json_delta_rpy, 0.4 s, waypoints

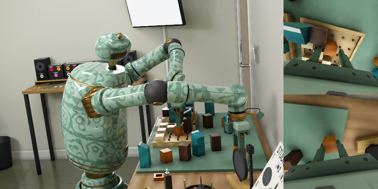R 673 -297 67, 0 0 -100, 32 -95 0, 37. L 423 2 86, 0 -1 -100, 1 -100 1, 54. Base. Camera 608 -1713 638, -19 95 -23, 98 17 -10

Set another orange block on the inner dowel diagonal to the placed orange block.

{"right": {"position": {"x": -39.8, "y": 35.2, "z": 68.3}, "rotation": {"roll": 0.1, "pitch": 0.1, "yaw": -3.5}, "grip": 0.25}, "left": {"position": {"x": 30.9, "y": 9.5, "z": 82.1}, "rotation": {"roll": 0.1, "pitch": -1.2, "yaw": -2.1}, "grip": 0.46}}
